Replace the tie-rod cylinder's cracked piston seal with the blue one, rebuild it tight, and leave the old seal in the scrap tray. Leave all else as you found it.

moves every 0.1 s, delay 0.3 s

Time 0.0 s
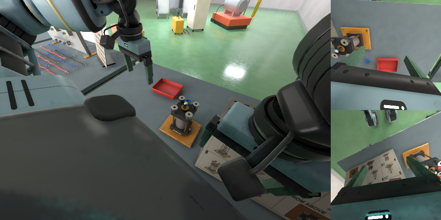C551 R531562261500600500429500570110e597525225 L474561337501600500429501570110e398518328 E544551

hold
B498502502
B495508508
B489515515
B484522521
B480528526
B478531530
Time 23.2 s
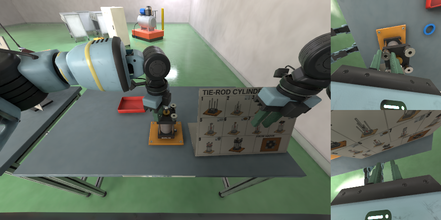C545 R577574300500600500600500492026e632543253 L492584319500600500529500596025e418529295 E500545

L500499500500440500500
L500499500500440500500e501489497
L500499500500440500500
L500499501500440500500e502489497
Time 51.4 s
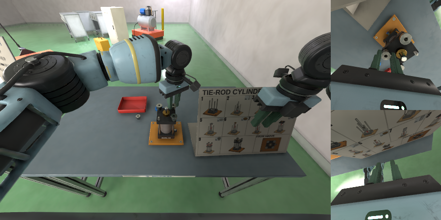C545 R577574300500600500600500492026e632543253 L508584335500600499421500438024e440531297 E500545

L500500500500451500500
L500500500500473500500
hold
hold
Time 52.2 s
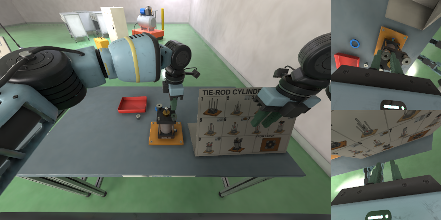C545 R577574301500600500600500492026e632543254 L508584335500600500508500400024e440529296 E500545

L500500500500502500500
L500500500500519500500
L500500500500542500500
L500500500500554500500e501503501
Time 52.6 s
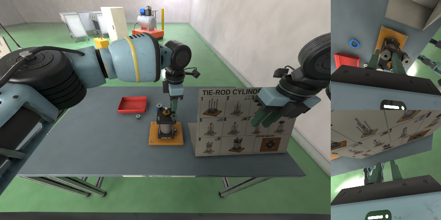C545 R577574301500600500600500492026e632543254 L508584335500600500508500400034e440529296 E500545

L500500500500556500500
L500500500500557500500
L500500500500557500500e500502500
L500500500500557500500
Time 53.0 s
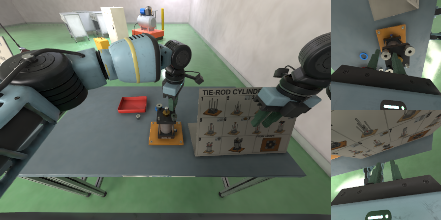C545 R577574300500600500600500492026e632543253 L508584334500600500449500414034e440530296 E500545

L500500500500557500500
L500501500500557500500
L500500500500557500500e499503500
L500500500500558500500
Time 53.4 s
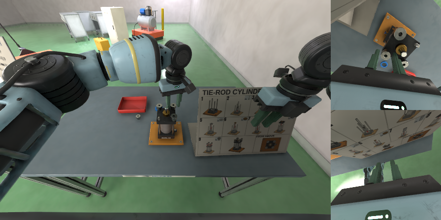C545 R577574301500600500600500492026e632543254 L508584335500600500404500472034e440531297 E500545

L500500500500557500500e500501500
L500500500500557500500
L500500500500557500500
L500500500500557500500e500501500
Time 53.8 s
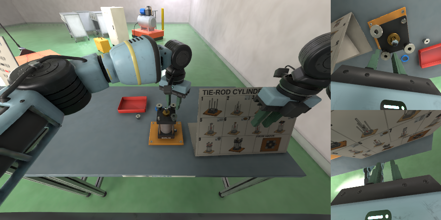C545 R577574300500600500600500492026e632543254 L507584335500600500422500563034e440533297 E500545

L500500500500557500500
L500500500500557500500
L500501500500557500500e499503500
L500500500500557500500
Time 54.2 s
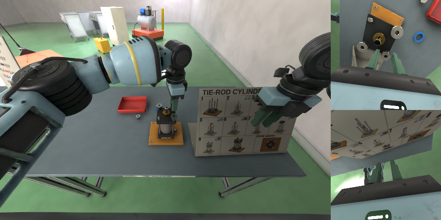C545 R577574300500600500600500492026e632543253 L508584335500600500496500600034e440534297 E500545

L500500500501557500500
L501500500500557500500e499499499
L500500500500557500500
L500500500500557500483
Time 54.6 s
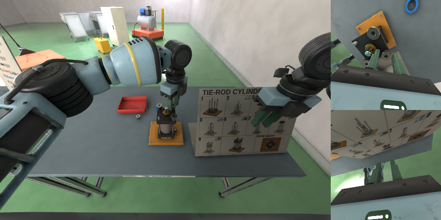C545 R577574300500600500600500492026e632543253 L508584334500600500573500568034e440535297 E500545

L500500500500540500500
L500500500500517500500
hold
hold
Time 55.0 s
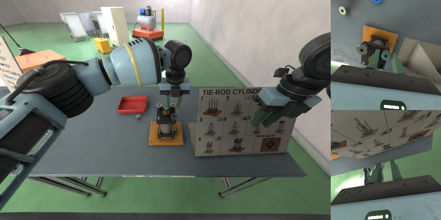C545 R577574300500600500600500492026e632543253 L508584334500600500600500493027e440536297 E500545

L500500500500483500500
L500500500500460500500e501497500
L500500500500446500500
L500500500500443500500e501496500
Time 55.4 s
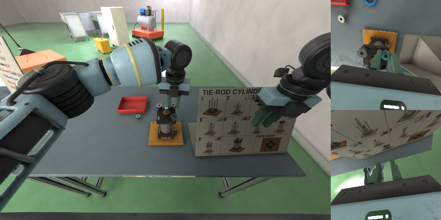C545 R577574300500600500600500492026e632543253 L508584334500600500599500485024e440536297 E500545

L500500500500443500500
L500500500500443500500
L500500500500443500500e501497500
L500500500500443500500
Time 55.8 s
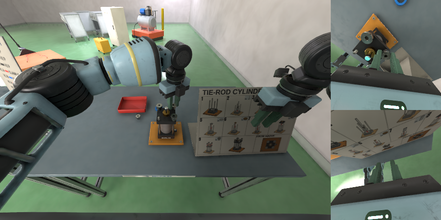C545 R577574300500600500600500492026e632543253 L508584334500600500579500562024e440535297 E500545

L500500500500443500500
L499500500500443500500e500496500
L500500500500443500500
L500500500500443500500
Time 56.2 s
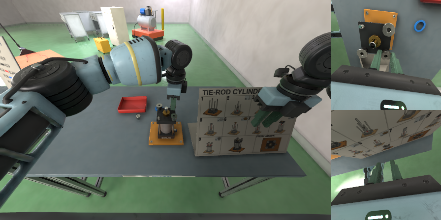C545 R577574300500600500600500492026e632543253 L508584335500600500505500600024e440534297 E500545

L500500500500442500500e501497500
L500500500500442500500
L500500500500443500500
L500500500500443500500e500494499
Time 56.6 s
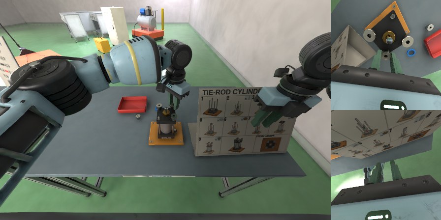C545 R577574300500600500600500492026e632543254 L508584335500600500436500577024e440534297 E500545

L500500500500443500500
L500500500500443500500
L500499500500443500500
L500499500500443500500e500495499
